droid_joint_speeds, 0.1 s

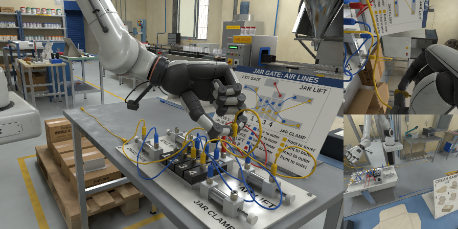R joints 54 23 127 4 -44 -45, 445 -543 194, 2 -82 -57, 99 -7 14, 0, tips 25 52 155, 26 78 157, 10 64 89, -14 61 79, -31 60 72. Torso joints 582. Base. Camera -2 -849 390, 63 72 -29, 76 -65 2

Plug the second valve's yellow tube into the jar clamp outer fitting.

[0.06, 0.52, -0.28, -0.03, 0.00, -0.32, 1.00, 0.000, 0.000, 0.000, 0.000, 0.000, 0.000, 0.000, 0.000, 0.000, 0.000, 0.000, 0.000, 0.000, 0.000, 0.000, 0.000, 0.000, 0.000, 0.00]
